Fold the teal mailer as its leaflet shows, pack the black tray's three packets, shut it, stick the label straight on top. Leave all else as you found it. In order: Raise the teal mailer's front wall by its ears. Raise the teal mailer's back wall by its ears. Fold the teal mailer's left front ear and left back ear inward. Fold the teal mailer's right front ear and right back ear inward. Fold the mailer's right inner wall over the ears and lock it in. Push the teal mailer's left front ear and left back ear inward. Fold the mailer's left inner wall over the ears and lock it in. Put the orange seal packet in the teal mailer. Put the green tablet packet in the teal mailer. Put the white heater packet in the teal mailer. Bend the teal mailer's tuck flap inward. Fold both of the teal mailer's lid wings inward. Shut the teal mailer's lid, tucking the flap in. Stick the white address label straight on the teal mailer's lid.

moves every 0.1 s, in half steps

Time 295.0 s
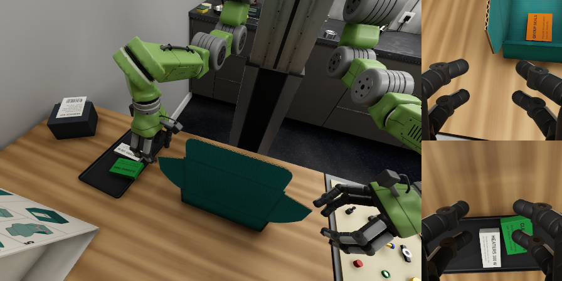C547 R467611340500600501451501413048t519468647i518532647m482532647r482468647e503567406 L567598286432573503521516596047t518532647i518468646m482467647r482531646e615563361

R456512495502574494500t500484500i500516500m500516500r500484500
R449514495501578496500t500483500i500518500m500518500r500482500
R449516495501578496500t500482500i500519500m500519500r500481500
R452514493499578496500e465484483
R452512493499578496500m500508499e465486483
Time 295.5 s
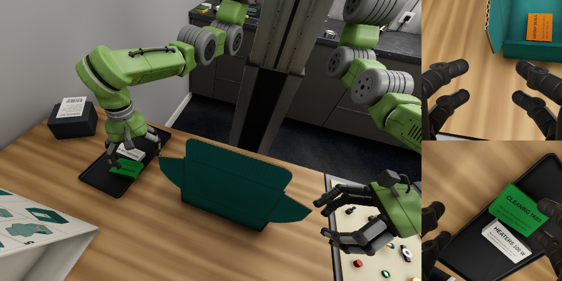C547 R454616337506600501406506467097t519443647i518556647m482556647r482444647e494561402 L566598286432573503521516596047t518532647i518468646m482467647r482531646e615563361

R454514494501578496500r500497499e465484483
R453514496501578496500e465494483 Le499496496
R454514494501576496500i500501500
R468508496501554498500
R485500500500524500500
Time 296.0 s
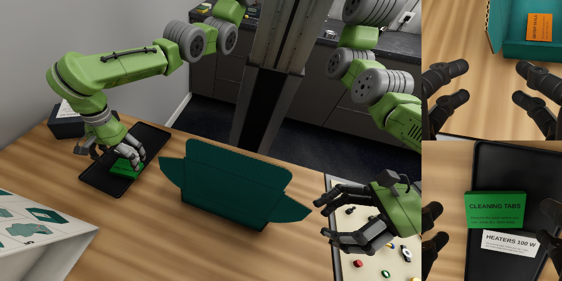C547 R443619335509600498404509526099t519442647i518558647m482558646r482442646e485558398 L566598286432573503521516596047t518532647i518468646m482467647r482531646e615563361

hold
hold
hold
hold
hold
R504500501
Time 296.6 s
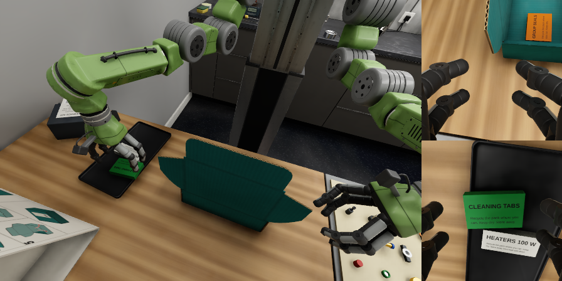C547 R443619336509600498404509527099t519442647i518558647m482558646r482442646e485558398 L567598286432573503521516596047t518532647i518468646m482467647r482531646e615563361

R504500501
hold
hold
R503516509t500501500m500499500r500501500
R505536516497500501500t500505501i500494501m500493501r500507501
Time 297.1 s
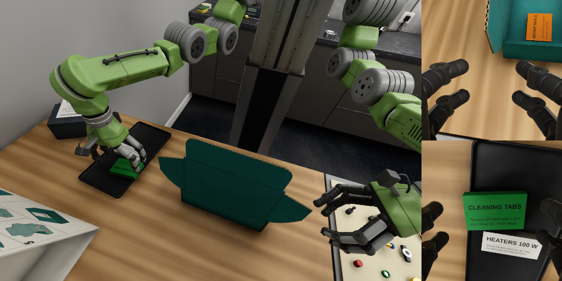C547 R444622336509600498404509526099t519443647i518558647m482557646r482443646e485559399 L567598286432573503521516596047t518532647i518468646m482467647r482531646e615563361

R505546516t500502500i500498500m500498500r500502500
R503544509t500502500i500496500m500496500r500505500
R503534503t500506500i500492500m500491500r500509500
R501522503t500499500i500501500m500501500r500498500
R501510503r500496500
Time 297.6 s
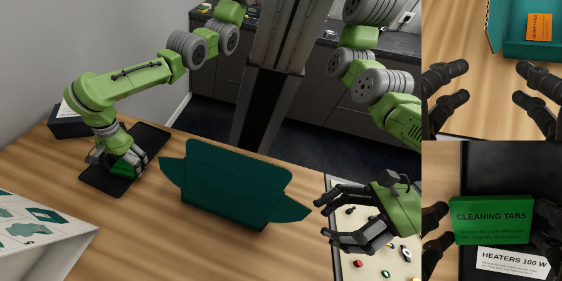C547 R444631338509600497404509526089t519447647i518552647m482551647r482448647e487565400 L566598286432573503521516596047t518532647i518468646m482467647r482531646e615563361

Rm500506500r500494500
hold
Rm500501500r500499500
Rt500505500i500499500m500498500r500502500
Rt500507500i500493500m500492500r500508500
Rt500511500i500490500m500489500r500511500
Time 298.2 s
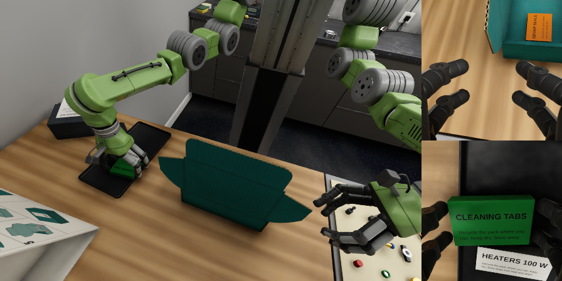C547 R444631338508600497404509526086t519450647i518552647m482551647r482449647e487565401 L567598286432573503521516596047t518532647i518468646m482467647r482531646e615563361

Rt500505500i500497500m500497500r500503500
Rt500501500i500497500m500496500r500504500
Rt500504500i500491500m500490500r500510500
Rt500508500i500485500m500484500r500515500
Rm500486500
R502496501i500488500
R502486501
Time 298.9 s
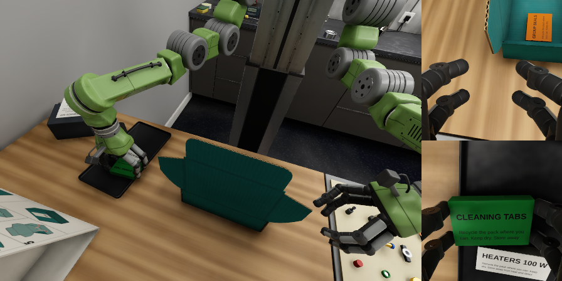C547 R444631338509600497404509526080t519452647i518548647m482547647r482452647e487565401 L566598286432573503521516596047t518532647i518468646m482467647r482531646e615563361

R503470503
R513434504499492502500e508482500
R531408508499480502500e516478503
R560420510501460504500
R588452515502442507500
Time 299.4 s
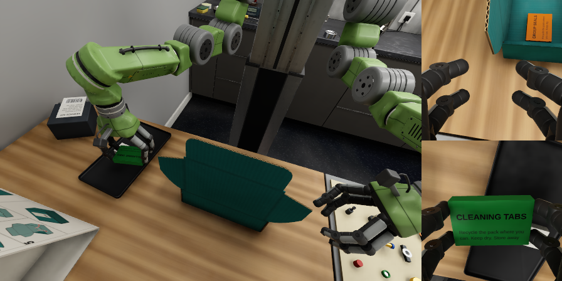C547 R453615339506600498400506506080t519452647i518548647m482547647r482452647e491562403 L566597286432573503522516596047t518532647i518468646m482467647r482531646e615562361

R600472516501434509500
R602474515500430508500
R603480507500430506500
R604486495501430504500
R606492476501430503500e540508492
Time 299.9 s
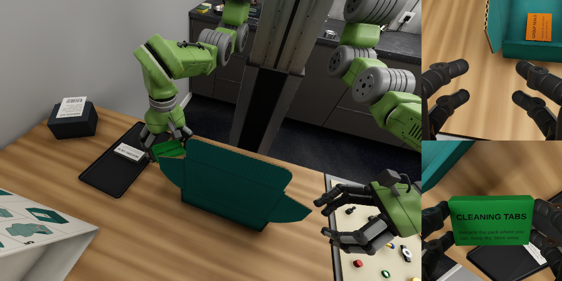C547 R477610340499600499412499452080t519452647i518548647m482547647r482452647e507565409 L567598286432573503521516596047t518532647i518468646m482467647r482531646e615562361

R608496462502430501500e535508475 Le499500496
R609498454503430499500
R608498450501434498500
R607510454501444498500
R598518461499458497500
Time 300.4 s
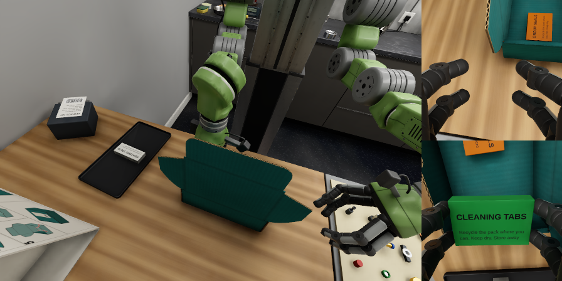C547 R508611327499600500459500409080t519452647i518548647m482547647r482452647e517567402 L567598286432573503521516596047t518532647i518468646m482467647r482531646e615562361

R563514478498476499500
hold
hold
hold
R497500503
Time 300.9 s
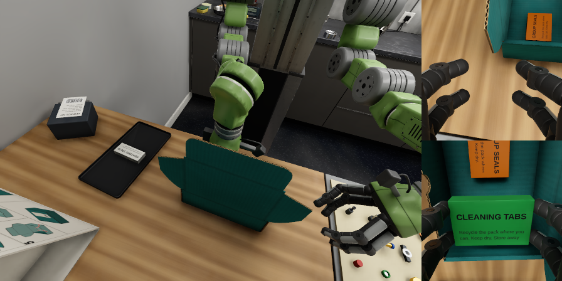C547 R513612325499600499465499406080t519452647i518548647m482547647r482452647e521567400 L567598286432573503521516596047t518532647i518468646m482467647r482531646e615562361

R499504502
R504522501
R506542500
R504554501
R499556502
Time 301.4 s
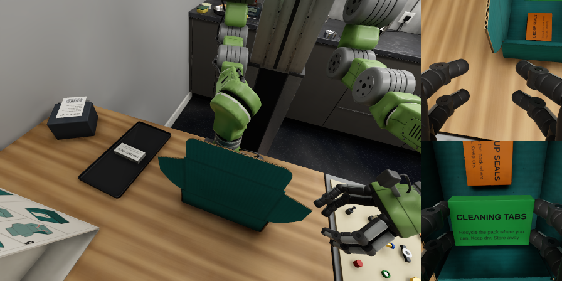C547 R514620324499600500465500406080t519452647i518548647m482547647r482452647e521572400 L567598286432573503521516596047t518532647i518468646m482467647r482531646e615562361

R499556502
R499552502
R499538502
R499522504
R501510504
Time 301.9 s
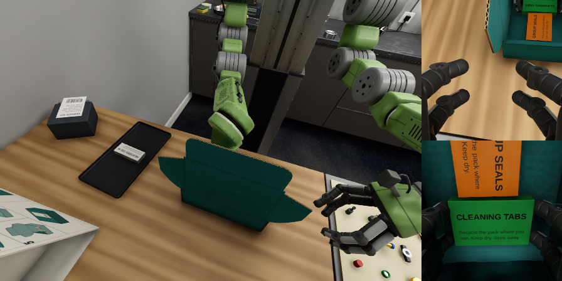C547 R514632324500600500465499406080t519452647i518548647m482547647r482452647e521577401 L567598286432573503521516596047t518532647i518468646m482467647r482531646e615562361

Re500512494
R499498502
hold
Rt500506500i500491500m500491500r500510500
Rt500502500i500497500m500497500r500503500
Rt500499500i500501500m500501500r500499500
Rt500499500i500501500m500501500r500499500
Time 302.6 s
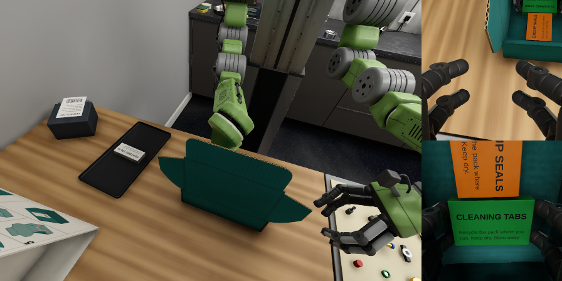C547 R514632324500600499465499406082t519451647i518549647m482549647r482451647e521578401 L567598286432573503521516596047t518532647i518468646m482467647r482531646e615562361

R499486504t500498500i500502500m500502500r500498500
R496442505t500498500i500502500m500502500r500498500
R489400507t500495500i500505500m500505500r500495500e495458490
R466394521i500504500r500496500 Le500508494
R437414535
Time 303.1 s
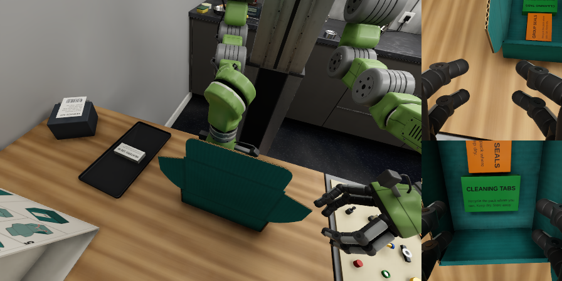C547 R509614327499600499465499406092t519446647i518554647m482554647r482446647e520571402 L567598286432573503521516596047t518532647i518468646m482467647r482531646e615562361

R410452547503502499500
R391482554
R384498558
R384500558500502500500
R384506556500504500500
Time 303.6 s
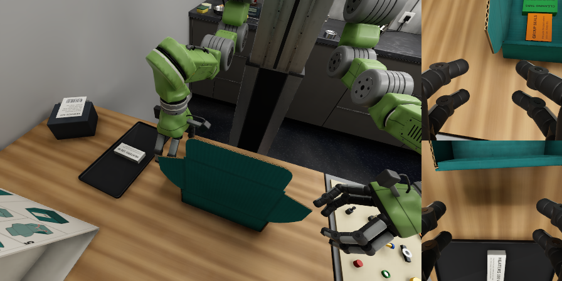C547 R480610341501600499463499407093t519445647i518554647m482554647r482446647e510569409 L567598286432573503521516596047t518532647i518468646m482467647r482531646e615563361

R385512552501504503500e457498516 Le499502497
R385518548501504503500
R384524543499504502500
R382530543499506502500
R391528540499506502500
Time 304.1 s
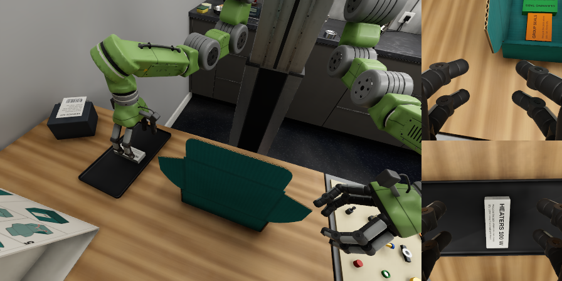C547 R452616352501600499460500408093t519445647i518554647m482554647r482446647e497570412 L567598286432573503521516596047t518532647i518468646m482467647r482531646e615564361

R432516525
R476504509
hold
hold
hold
